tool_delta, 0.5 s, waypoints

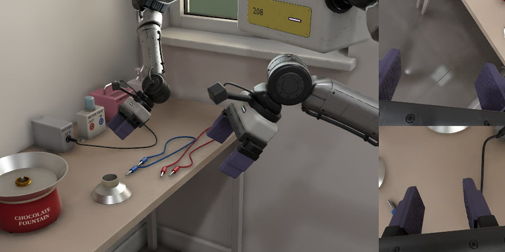R -229 674 1484, -69 62 -37, -47 0 88, 50. L 56 436 865, -61 79 4, -17 -18 97, 94. Base. Camera 769, -1 41 91, 100 2 0

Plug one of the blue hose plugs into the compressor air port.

R426442474553503459500 L500500500 B500500500
